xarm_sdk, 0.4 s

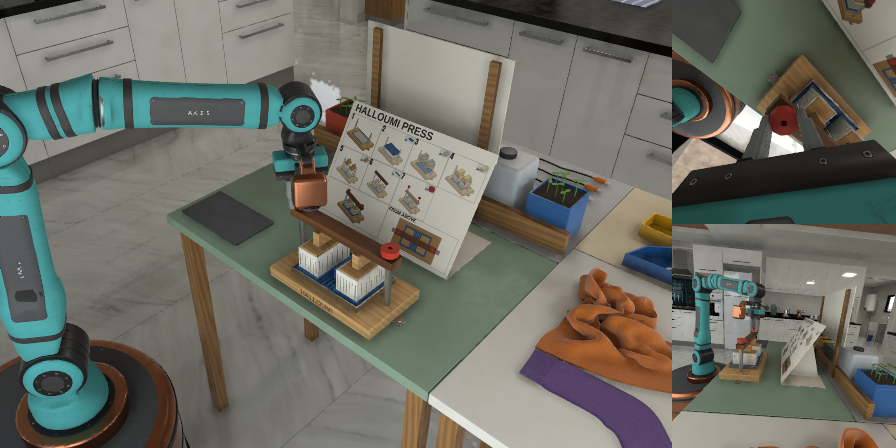R 647 -103 176, 0 0 -100, 98 -22 0, 34. Camera 242 -1135 913, 35 73 -59, 90 -43 0
arm.set_servo_cartesian([647.4, -102.9, 175.9, 179.9, 0.3, 77.2])
arm.set_gripper_position(266)

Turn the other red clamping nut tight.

arm.set_servo_cartesian([647.3, -101.0, 175.7, 180.2, -0.1, 15.4])
arm.set_gripper_position(189)
